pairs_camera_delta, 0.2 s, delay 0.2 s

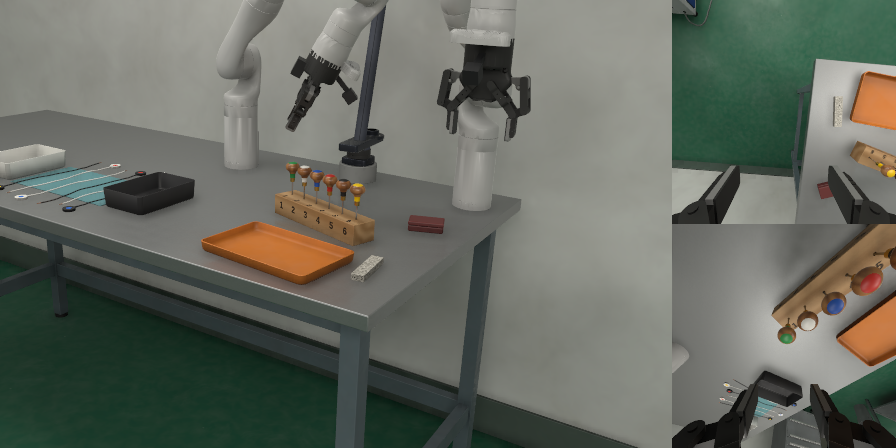R -89 -229 1537, -49 80 36, -1 41 -91, 55. L 236 -154 1167, -4 94 33, -90 -18 41, 85. Camera 512, 4 -94 -33

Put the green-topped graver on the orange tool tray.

R: position x=+13 y=+33 z=+10 rotation rx=-3.1 ry=+12.4 rz=+11.8 grip=-3
